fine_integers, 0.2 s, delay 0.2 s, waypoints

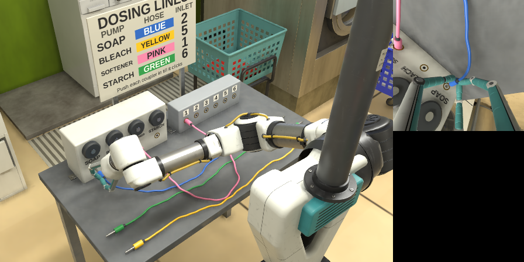R 642 168 52, 60 6 -80, -27 96 -13, 8, tips 0 -15 198, 1 6 196, -8 7 199. Base. Camera -304 490 1024, 63 -46 -63, -59 -81 0
64154,16808,5176,-3886,24601,-460,781,0,-1486,19841,75,598,19597,-756,658,19873,0,0,0

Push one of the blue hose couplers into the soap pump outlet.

67135,17002,5153,-4032,24482,-370,1526,0,616,19132,-1479,-825,18753,1610,-889,18669,-9,32,0
